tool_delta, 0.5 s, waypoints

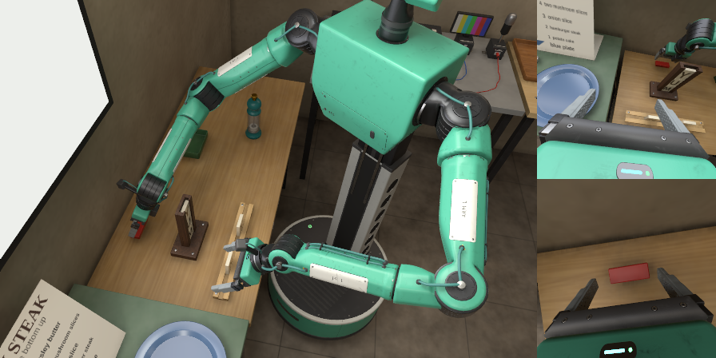R -388 1211 821, -38 92 7, 16 -1 99, 110. L -74 1006 536, -75 64 15, 19 0 98, 110. Base. Camera 1281, 3 77 64, 100 -5 0

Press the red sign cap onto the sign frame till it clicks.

R487503551499500501500 L500500500 B500500500
